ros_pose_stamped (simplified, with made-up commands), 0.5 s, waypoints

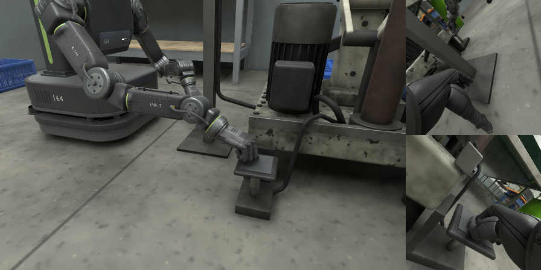R 723 -342 121, 34 -5 -94, 92 -17 34, 0, tips 28 56 84, 17 35 53, 5 34 54, -9 31 49, -18 31 46. L 409 71 85, 0 0 -100, -71 71 0, 81, tips 13 10 103, 18 -89 104, 3 -90 105, -11 -90 102, -24 -88 86. Camera 779 -920 473, -28 86 -43, 95 31 0
right_pose: {position: {x: 0.7230, y: -0.3423, z: 0.1210}, orientation: {x: 0.755, y: 0.632, z: 0.115, w: 0.132}}
right_gripper: {position: 0.0000}
right_thumb: {thumb_x: 0.0281, thumb_y: 0.0564, thumb_z: 0.0843}
right_index: {index_x: 0.0173, index_y: 0.0351, index_z: 0.0534}
right_middle: {middle_x: 0.0046, middle_y: 0.0342, middle_z: 0.0537}
right_ring: {ring_x: -0.0085, ring_y: 0.0313, ring_z: 0.0493}
right_little: {little_x: -0.0183, little_y: 0.0311, little_z: 0.0463}
left_pose: {position: {x: 0.4092, y: 0.0706, z: 0.0855}, orientation: {x: 0.383, y: -0.924, z: 0.000, w: 0.001}}
left_gripper: {position: 0.0806}
left_thumb: {thumb_x: 0.0127, thumb_y: 0.0104, thumb_z: 0.1033}
left_index: {index_x: 0.0177, index_y: -0.0891, index_z: 0.1042}
left_middle: {middle_x: 0.0034, middle_y: -0.0896, middle_z: 0.1052}
left_ring: {ring_x: -0.0105, ring_y: -0.0901, ring_z: 0.1021}
left_little: {little_x: -0.0236, little_y: -0.0879, little_z: 0.0857}

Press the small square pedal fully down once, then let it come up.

right_pose: {position: {x: 0.6942, y: -0.3466, z: 0.2059}, orientation: {x: 0.755, y: 0.633, z: 0.110, w: 0.134}}
right_thumb: {thumb_x: 0.0289, thumb_y: 0.0529, thumb_z: 0.0875}
right_index: {index_x: 0.0174, index_y: 0.0348, index_z: 0.0535}
right_middle: {middle_x: 0.0046, middle_y: 0.0342, middle_z: 0.0536}
right_ring: {ring_x: -0.0086, ring_y: 0.0316, ring_z: 0.0499}
right_little: {little_x: -0.0180, little_y: 0.0310, little_z: 0.0463}
left_pose: {position: {x: 0.4089, y: 0.0703, z: 0.0853}, orientation: {x: 0.383, y: -0.924, z: 0.000, w: 0.001}}
